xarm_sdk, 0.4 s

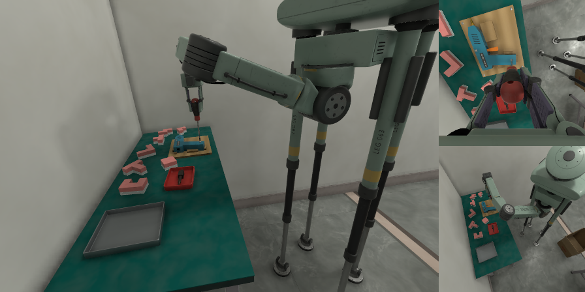R 346 -493 218, 0 1 -100, -69 73 0, 31. Base. Camera 828 260 414, -57 -72 -41, -76 65 -7
arm.set_servo_cartesian([346.1, -493.1, 217.7, 179.7, 0.2, -136.5])
arm.set_gripper_position(223)
base.move(0.0, 0.0, 0.0)

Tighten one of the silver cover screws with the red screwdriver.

arm.set_servo_cartesian([344.7, -493.1, 218.4, 180.1, 0.2, -79.7])
arm.set_gripper_position(161)
